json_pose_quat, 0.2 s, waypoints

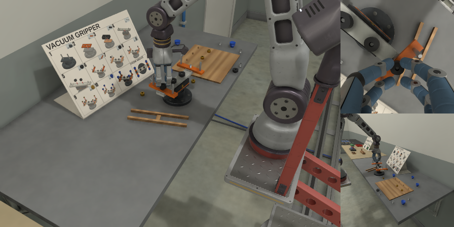R 722 22 135, 0 0 -100, -59 81 0, 9, tips 18 -12 146, 18 12 147, -18 13 146, -18 -12 147. Base. Camera 270 809 750, 36 -67 -65, -88 -47 0
{"arm": {"position": [0.722, 0.022, 0.135], "rotation": [0.001, -0.308, 0.951, 0.000], "gripper": 0.009, "thumb": [0.018, -0.012, 0.146], "index": [0.018, 0.012, 0.147], "middle": [-0.018, 0.013, 0.146], "ring": [-0.018, -0.012, 0.147]}, "base": [0.000, 0.000, 0.000]}

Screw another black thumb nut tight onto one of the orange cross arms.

{"arm": {"position": [0.722, 0.022, 0.134], "rotation": [0.001, -0.526, 0.851, 0.001], "thumb": [0.018, -0.012, 0.147], "index": [0.018, 0.013, 0.147]}}
